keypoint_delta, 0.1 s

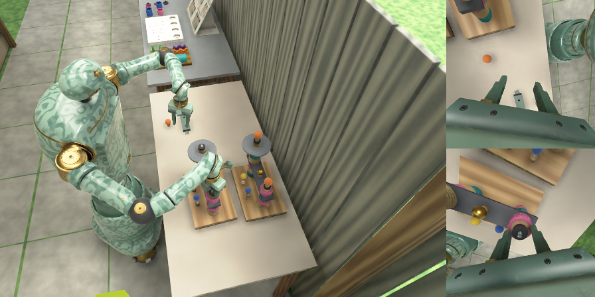R -45 1106 638, 0 100 0, 76 0 -65, 41. L -207 1081 1009, -9 99 -12, -97 -6 22, 56. Base. Camera 1309, 0 79 62, 100 0 0

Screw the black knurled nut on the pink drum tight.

R498500501490500475516499525 L500500500 B500500500
